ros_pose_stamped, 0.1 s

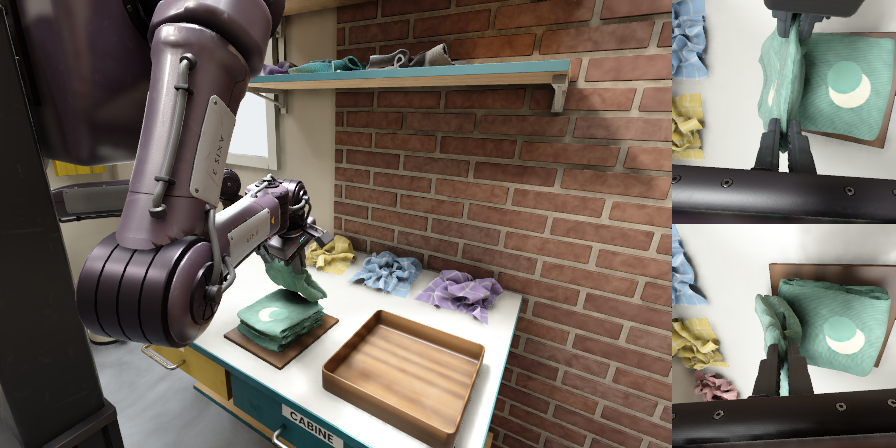R 344 -92 187, 40 19 -90, -92 1 -40, 7. L 347 6 187, 39 -23 -89, -91 1 -41, 7. Base. Camera -207 -547 530, 80 51 -32, 55 -84 1
right_pose: {position: {x: 0.3444, y: -0.0925, z: 0.1866}, orientation: {x: -0.699, y: 0.679, z: -0.080, w: 0.211}}
right_gripper: {position: 0.0068}
left_pose: {position: {x: 0.3467, y: 0.0056, z: 0.1874}, orientation: {x: -0.665, y: 0.709, z: -0.226, w: 0.064}}
left_gripper: {position: 0.0072}
base: {forward: 0.0000, left: 0.0000, turn_left: 0.000}

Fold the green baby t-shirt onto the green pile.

right_pose: {position: {x: 0.3382, y: -0.0922, z: 0.1828}, orientation: {x: -0.698, y: 0.677, z: -0.086, w: 0.217}}
right_gripper: {position: 0.0074}
left_pose: {position: {x: 0.3405, y: 0.0059, z: 0.1832}, orientation: {x: -0.664, y: 0.709, z: -0.229, w: 0.070}}
left_gripper: {position: 0.0074}
base: {forward: 0.0001, left: 0.0002, turn_left: -0.001}
